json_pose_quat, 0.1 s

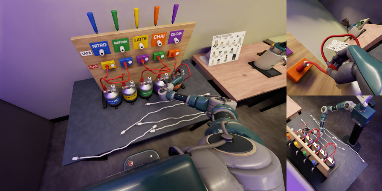R 593 -425 215, 94 -34 3, -34 -91 23, 9, tips 23 40 123, 23 67 127, 4 61 126, -10 43 56, -21 42 51. Base. Head -16 56. Camera 116 -22 720, 54 -15 -83, -28 -96 0
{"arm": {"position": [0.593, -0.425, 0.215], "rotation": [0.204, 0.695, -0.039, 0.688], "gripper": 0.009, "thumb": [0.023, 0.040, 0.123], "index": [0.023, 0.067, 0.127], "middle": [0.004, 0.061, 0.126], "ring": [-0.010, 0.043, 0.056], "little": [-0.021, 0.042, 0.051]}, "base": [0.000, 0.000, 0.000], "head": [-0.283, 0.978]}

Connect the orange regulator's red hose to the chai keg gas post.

{"arm": {"position": [0.591, -0.421, 0.201], "rotation": [0.196, 0.706, -0.038, 0.679], "gripper": 0.001, "thumb": [0.020, 0.073, 0.104], "index": [0.020, 0.040, 0.117], "middle": [0.005, 0.040, 0.115], "little": [-0.022, 0.042, 0.051]}}
